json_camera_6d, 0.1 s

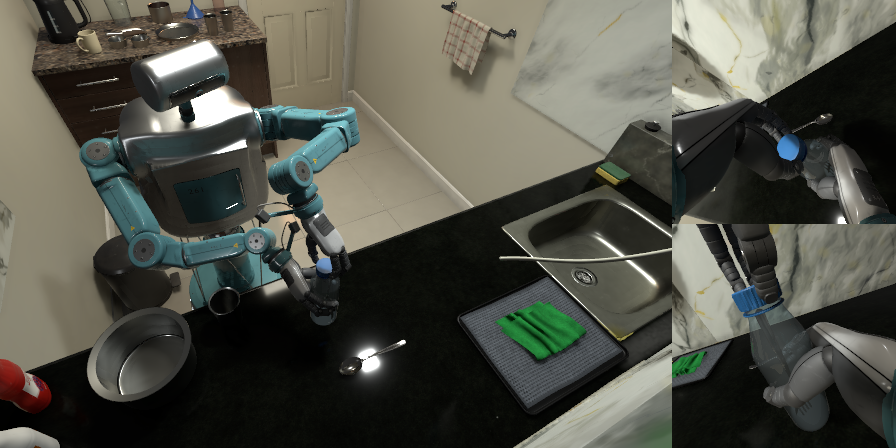R -9 173 891, 85 33 41, 4 74 -67, 49, tips 15 14 124, 20 76 125, 4 81 125. L -23 93 802, -3 67 74, -78 -48 41, 40, tips 15 -18 124, 24 -73 125, 6 -73 125. Camera 877, 3 -68 -74
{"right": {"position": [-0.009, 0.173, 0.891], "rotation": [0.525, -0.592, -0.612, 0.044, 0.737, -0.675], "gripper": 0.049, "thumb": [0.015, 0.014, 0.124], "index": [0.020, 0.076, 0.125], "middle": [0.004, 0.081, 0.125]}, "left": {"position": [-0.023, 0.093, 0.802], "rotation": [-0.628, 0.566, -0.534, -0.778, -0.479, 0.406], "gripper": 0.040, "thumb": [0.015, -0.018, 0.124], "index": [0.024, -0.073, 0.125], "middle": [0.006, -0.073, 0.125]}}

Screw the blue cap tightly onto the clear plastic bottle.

{"right": {"position": [-0.009, 0.173, 0.891], "rotation": [0.527, -0.593, -0.609, 0.046, 0.735, -0.676], "gripper": 0.035, "thumb": [0.017, 0.039, 0.119], "index": [0.020, 0.060, 0.122], "middle": [0.004, 0.071, 0.123]}, "left": {"position": [-0.023, 0.094, 0.802], "rotation": [-0.628, 0.566, -0.534, -0.778, -0.480, 0.406], "gripper": 0.022, "thumb": [0.017, -0.041, 0.118], "index": [0.023, -0.062, 0.123], "middle": [0.006, -0.063, 0.122]}}
